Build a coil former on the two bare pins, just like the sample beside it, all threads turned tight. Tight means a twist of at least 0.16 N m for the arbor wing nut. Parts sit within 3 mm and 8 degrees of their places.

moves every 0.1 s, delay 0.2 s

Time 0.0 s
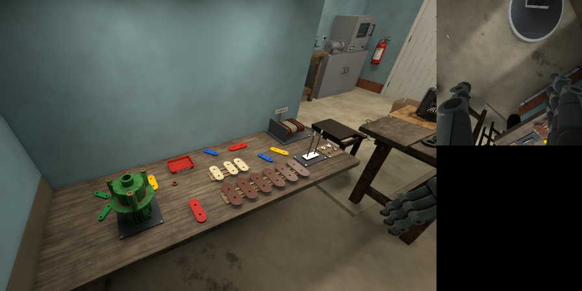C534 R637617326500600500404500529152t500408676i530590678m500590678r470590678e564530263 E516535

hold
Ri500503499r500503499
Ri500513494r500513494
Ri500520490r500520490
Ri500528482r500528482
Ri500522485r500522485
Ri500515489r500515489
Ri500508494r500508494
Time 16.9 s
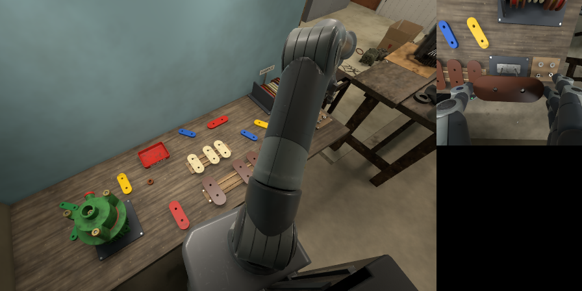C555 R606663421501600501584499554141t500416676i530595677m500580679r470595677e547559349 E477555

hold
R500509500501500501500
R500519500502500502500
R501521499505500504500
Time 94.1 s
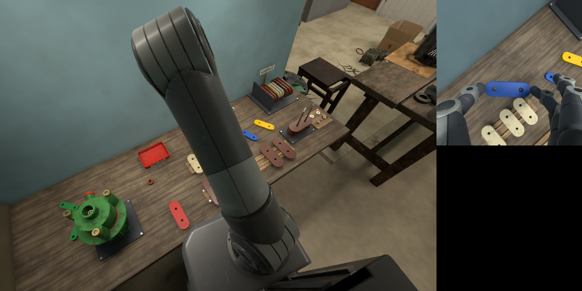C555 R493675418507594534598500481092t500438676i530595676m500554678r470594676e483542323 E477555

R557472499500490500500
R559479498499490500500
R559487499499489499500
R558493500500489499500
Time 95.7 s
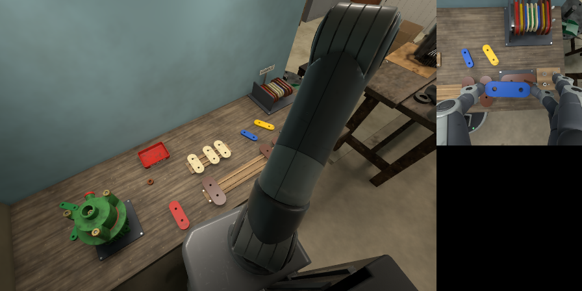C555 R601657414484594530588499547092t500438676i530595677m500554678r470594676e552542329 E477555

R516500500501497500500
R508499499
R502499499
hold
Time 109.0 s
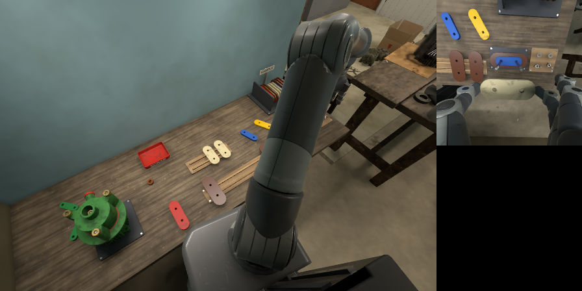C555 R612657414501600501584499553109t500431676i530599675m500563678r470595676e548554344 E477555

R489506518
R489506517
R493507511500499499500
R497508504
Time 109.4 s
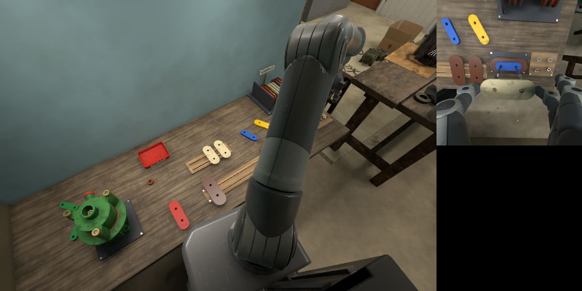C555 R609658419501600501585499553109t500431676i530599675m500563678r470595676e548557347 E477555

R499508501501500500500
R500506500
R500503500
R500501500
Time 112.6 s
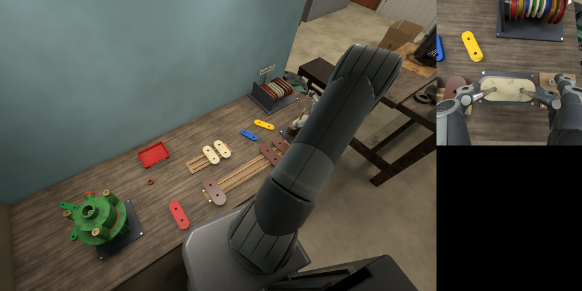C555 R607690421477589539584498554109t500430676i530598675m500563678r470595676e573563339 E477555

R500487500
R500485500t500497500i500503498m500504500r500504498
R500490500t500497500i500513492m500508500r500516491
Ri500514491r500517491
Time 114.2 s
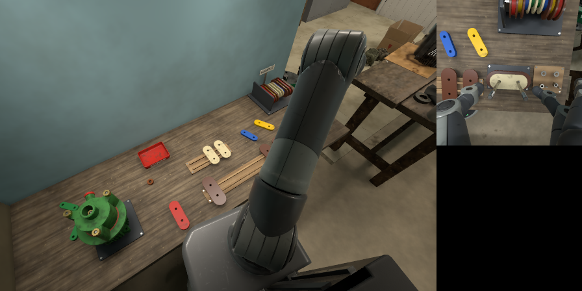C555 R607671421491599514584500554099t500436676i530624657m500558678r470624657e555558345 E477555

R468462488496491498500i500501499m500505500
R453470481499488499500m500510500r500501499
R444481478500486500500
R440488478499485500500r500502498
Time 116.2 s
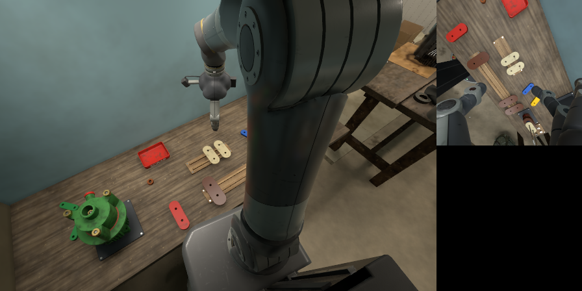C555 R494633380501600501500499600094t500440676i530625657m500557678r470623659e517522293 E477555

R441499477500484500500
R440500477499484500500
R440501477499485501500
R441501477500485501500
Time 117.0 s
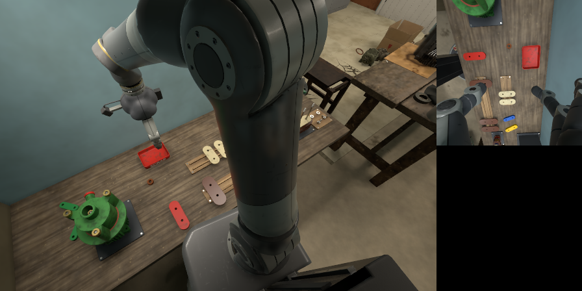C555 R441633360501600501454499589094t500440676i530625657m500557678r470623659e505524297 E477555

R441500477500485501500
R440500477500485501500
R440501477500484501500
R441501477500484501500
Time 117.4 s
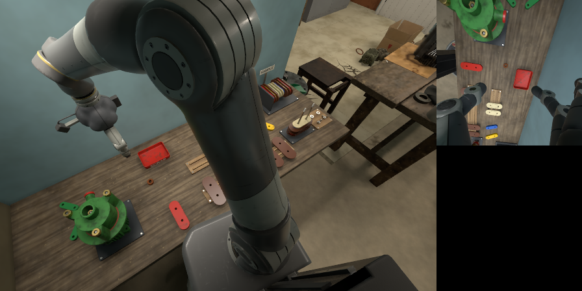C555 R417633351500600501437499577094t500440676i530625657m500557678r470623659e493529302 E477555

R441502477500485501500
R443510478500486501500
R445520478500486501500
R452533481500488501500
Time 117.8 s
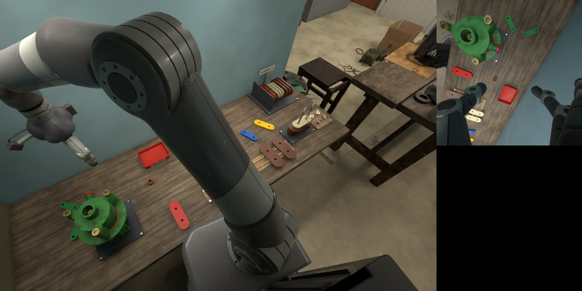C555 R387633340500600501418500558094t500440676i530625657m500557678r470623659e476538307 E477555

R460545485500490502500
R468553489500492502500
R474557491500493501500
R477559491500493501500
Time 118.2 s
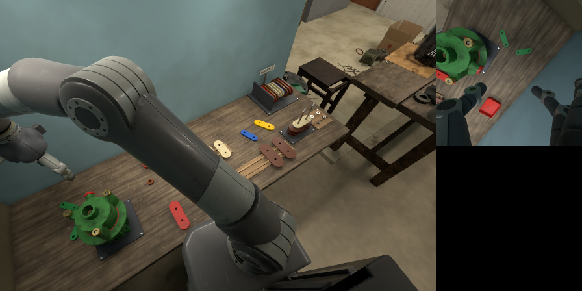C555 R367644332500600500410500543094t500440676i530625657m500558678r470623659e458553309 E477555

R477559491501494502500
R479555493501495502500
R481549493500495501500
R484542495500496501500
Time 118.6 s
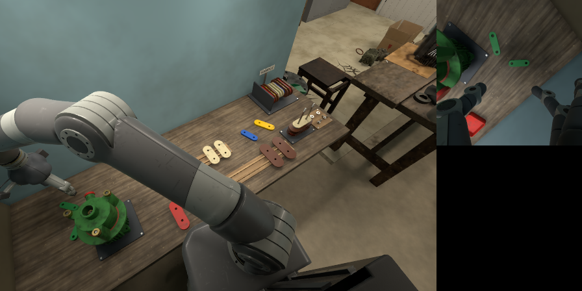C555 R353673327500600500405500531094t500440676i530625657m500558678r470623659e445571310 E477555

R487534496500497501500
R491523498500497501500
R494514499
R498507500
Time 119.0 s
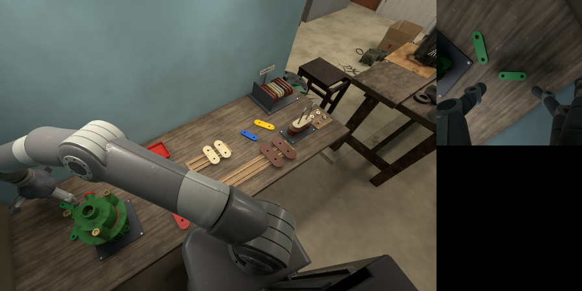C555 R346690324500600500403500525094t500440676i530625657m500558678r470623659e437587308 E477555

hold
hold
hold
hold
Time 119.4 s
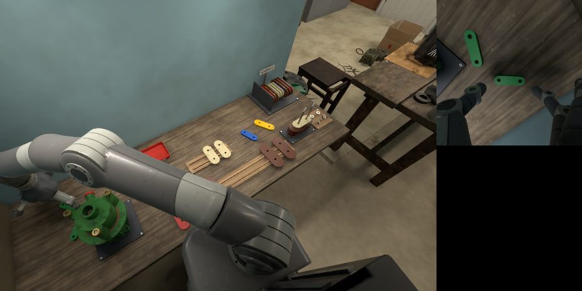C555 R344696324499600500403499523094t500440676i530625657m500558678r470623659e436591308 E477555

R499508500
R498516500
R499520500
R499518500
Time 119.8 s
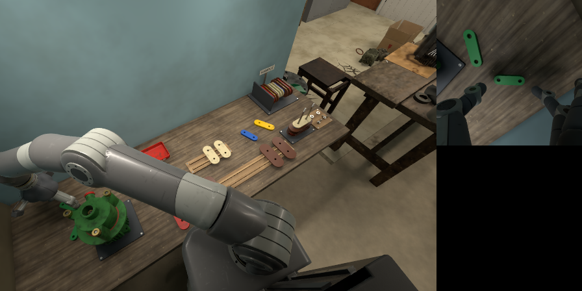C555 R344697324499600500403499523094t500440676i530625657m500558678r470623659e435592308 E477555

R500515500
R500511500
R501507500
hold
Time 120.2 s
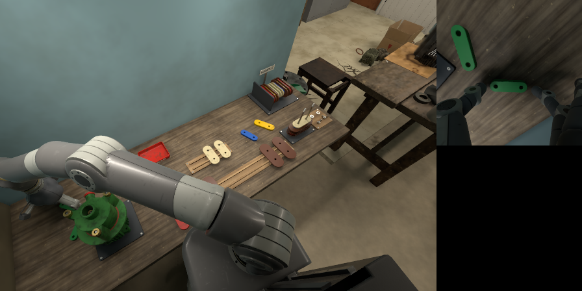C555 R343704324499600500403499523094t500440676i530625657m500558678r470623659e434598308 E477555

hold
Rt500505500m500494500r500502498
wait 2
Rm500494500
hold
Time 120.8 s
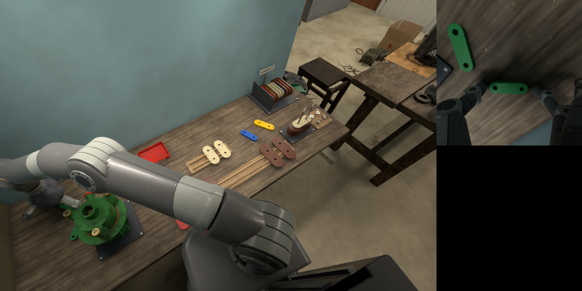C555 R343706324499600500403499523091t500441676i530625657m500556678r470622659e433599308 E477555

Rt500499500m500494500
hold
Rm500495500
Rm500495499
Rm500495499
Rm500493494
Rm500493492
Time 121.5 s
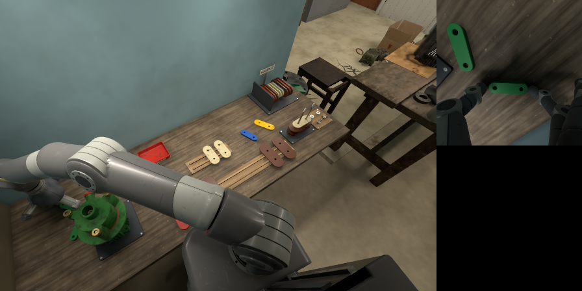C555 R343706324499600500403499524083t500441676i530625657m500548677r470622659e434599308 E477555

Rm500496495
Rt500505501i500499501m500498503r500502498
Rt500507500i500495505m500497505r500499501
R500502500i500493506r500497502
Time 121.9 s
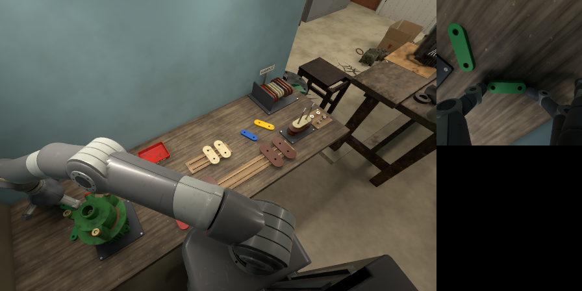C555 R343706324499600500403500523077t500442675i530625657m500542670r470622660e433599308 E477555

R500496500t500507500i500493506m500492499r500496503
R500487500t500508500i500493506m500491497r500495504
R506473505500502501500i500492506m500489497r500492506
R517463512500505500500t500507500i500492506m500492496r500492506
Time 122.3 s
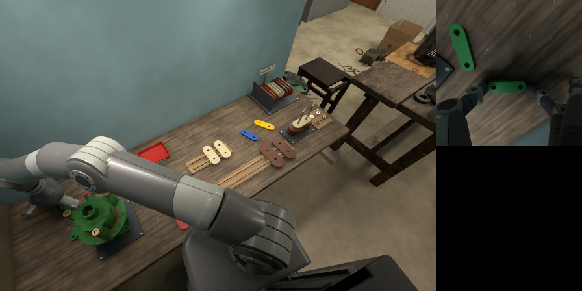C555 R344705324499600500403499523073t500445676i530618663m500542675r470618663e434598308 E477555

R527457519500507500500t500507499m500493494r500492505
R534457524500509500500t500505494i500512490m500504493r500512490
R530466522500508499500t500505492m500505493
R516484510499504499500m500504493
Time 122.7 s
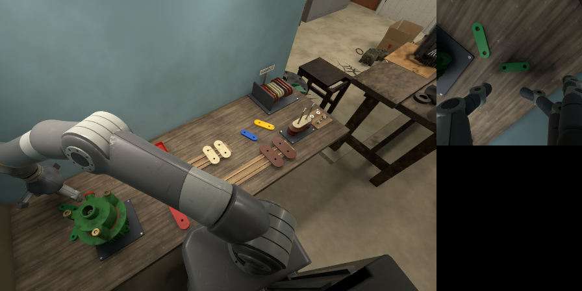C555 R352689330498600501405498531054t500453675i530610668m500530669r470609669e440582311 E477555

Rt500504492m500499494
R499502499500500499500t500504493i500502498m500497497
Rt500503493m500496499
Rt500503494m500495500
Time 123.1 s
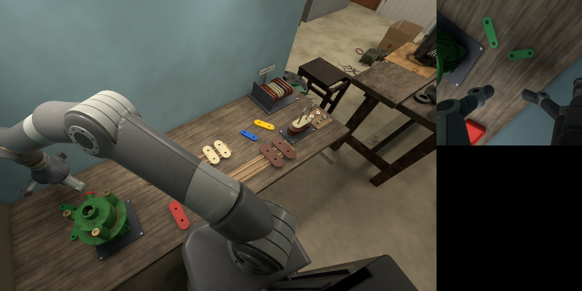C555 R358682334499600500407499537051t500459666i530624657m500534661r470624657e447571314 E477555

Rt500502496m500495500
Rt500503498m500495500
Rt500503499m500495500
Rt500504500m500495500
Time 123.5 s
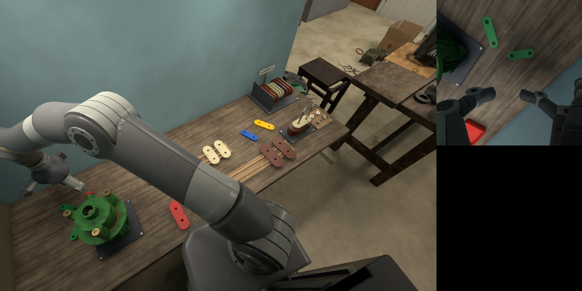C555 R358683334499600500407499537042t500463658i530625657m500529660r470624657e446572314 E477555

Rm500495500
Rt500506500m500495500
Rt500506500m500495500
Rm500495500
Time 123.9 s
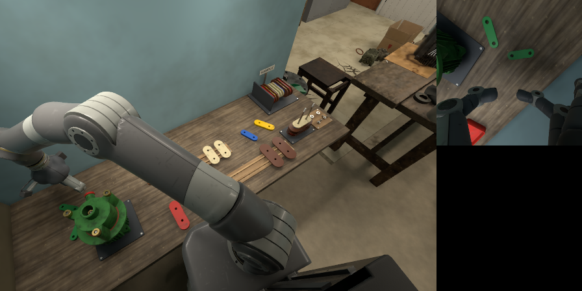C555 R358682334499600500407499537034t500466658i530625657m500524660r470624657e446572314 E477555

Rt500505500m500495500
Rt500504500m500495500
Rt500505500m500495500
Rt500505500m500495500
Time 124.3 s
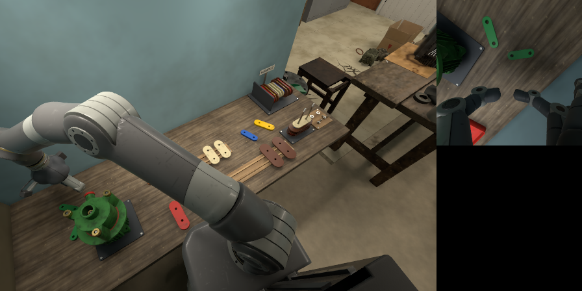C555 R358682334499600500407499537023t500472658i530625657m500518660r470624657e446572314 E477555

Rt500505500m500495500
Rt500505500m500495500
Rt500505500m500495500
Rt500505500m500496500
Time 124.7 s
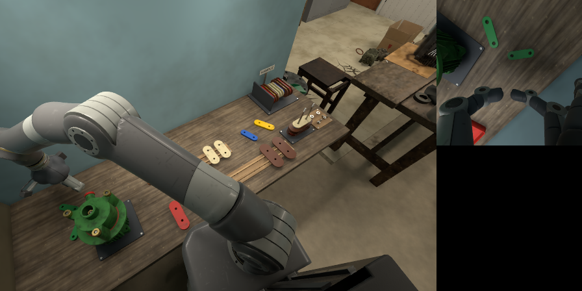C555 R358682334499600500407499537011t500477658i530625657m500512660r470624657e446572314 E477555

Rt500505499m500497500
Rt500502499m500507500
R495505495500498500500t500492499m500516500
R488512488500495500500t500483501m500524500
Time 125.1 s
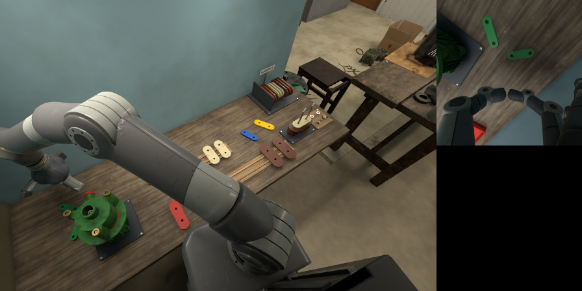C555 R358682334499600500407499537001t500483658i530625657m500507660r470624657e446572314 E477555

R481518482500492500500t500478505m500527508
R478520480500491501500t500477515m500528518
R480519482500492501500t500470517m500524515
R483516485501493500500m500517509
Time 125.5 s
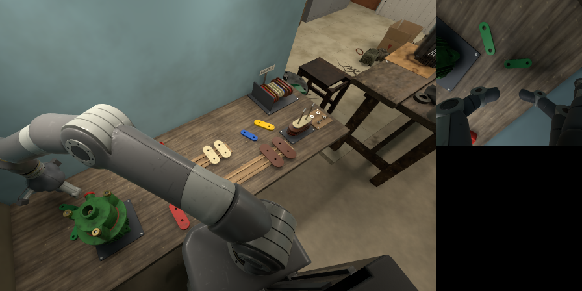C555 R352688328499600500404499528042t500467661i530625657m500533665r470624657e442578312 E477555

R488511489501495500500m500511503
R492507492500497501500
R496503497500498501500
R499502499
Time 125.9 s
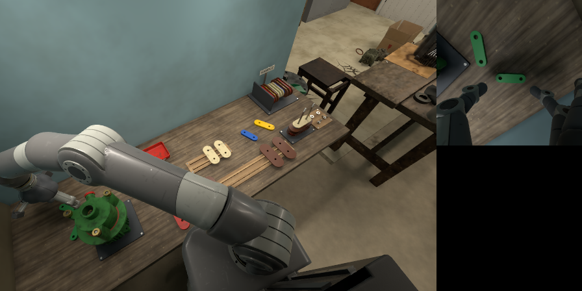C555 R345695322499600501402499519092t500440677i530625657m500555678r470624657e437588308 E477555

hold
hold
hold
hold
hold
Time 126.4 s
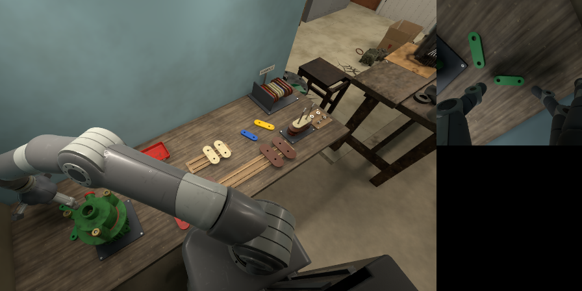C555 R344696321499600501402499518093t500441676i530625657m500557678r470624657e436589307 E477555

R500507500
R499515501499500499500
R499519501
R500518500
R500514499
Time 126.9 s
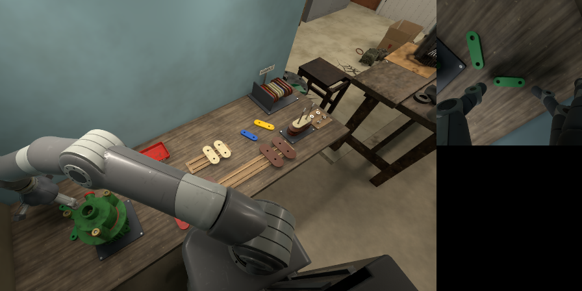C555 R344699322499600500402499518093t500441676i530625657m500557678r470624657e435592307 E477555

R500511500
R500506500
hold
hold
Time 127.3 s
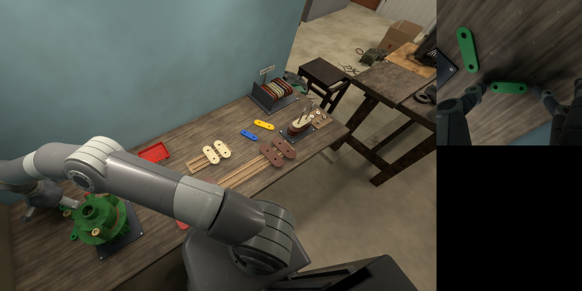C555 R344705322500600500402500518093t500441676i530625657m500557678r470624657e434597307 E477555

hold
Rt500504500m500496500
Rt500505500
Rm500496500
Rm500495500
Rt500503500
Rt500503500m500495500
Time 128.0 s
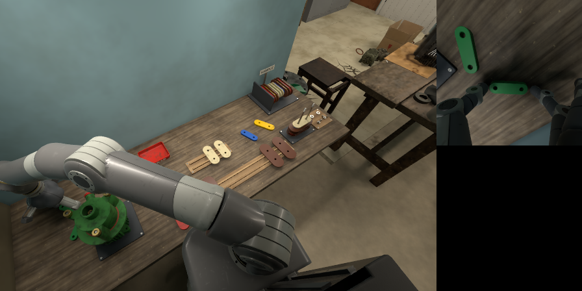C555 R344706322499600500402500518085t500445676i530625657m500554678r470624657e434597307 E477555

Rt500504500m500495500
Rt500504499m500495499
Rt500500499m500499500
Rt500503499i500498502m500495499r500498501
Rt500506500i500494505m500490499r500493506
Rt500509500i500493506m500487499r500493506
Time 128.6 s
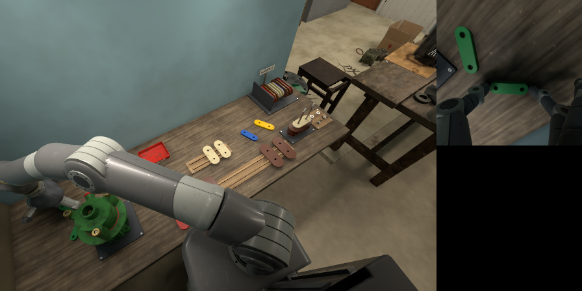C555 R344706322500600500402500518079t500447676i530625657m500550678r470624657e434597307 E477555

Ri500492506r500492506
Rt500510499i500492506m500486499r500492506
Ri500492506r500492506
Ri500492505r500492505
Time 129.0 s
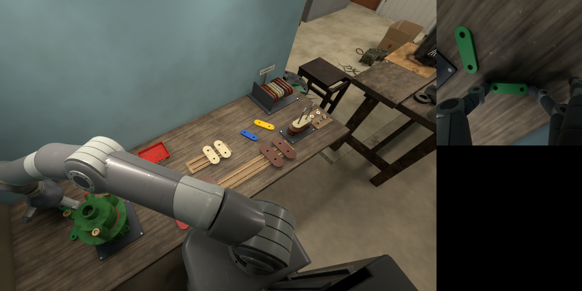C555 R344706322500600500402500518077t500448676i530617663m500548678r470616664e434597307 E477555

Ri500492505r500492505
Ri500492505r500492505
Ri500492505r500492505
R500498500i500492505r500492504
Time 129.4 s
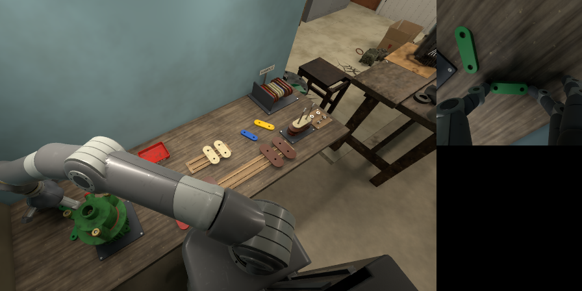C555 R344706322500600500402500518077t500448676i530608669m500548678r470607669e434597307 E477555

R501489500i500492504r500493503
R502477501500501500500
R507462503500502500500i500496502r500496502
R514451506500503500500
